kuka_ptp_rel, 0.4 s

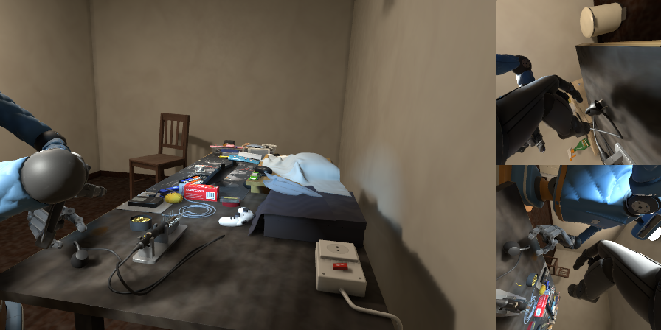R joints -18 44 42 107 131 -97 -137, 330 -394 206, 68 59 -43, -55 80 24, 18, tips 17 22 123, 26 70 125, 6 44 75, -13 40 67. L joints 54 -4 -94 92 44 -28 -75, 296 -286 70, 53 -71 -46, 84 53 14, 27, tips 17 -17 124, 26 -76 125, 6 -44 75, -13 -40 67. Torso joints 329. Camera 242 -1061 390, 56 80 -21, 82 -56 4

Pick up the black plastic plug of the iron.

R: PTP_REL {A1 0.00, A2 0.04, A3 0.10, A4 0.13, A5 0.07, A6 0.04, A7 0.14}
R: GRIP(18.3)
L: PTP_REL {A1 -3.50, A2 -5.45, A3 1.51, A4 -10.88, A5 7.63, A6 -0.23, A7 -8.89}
SET_torso({t1 -0.8})
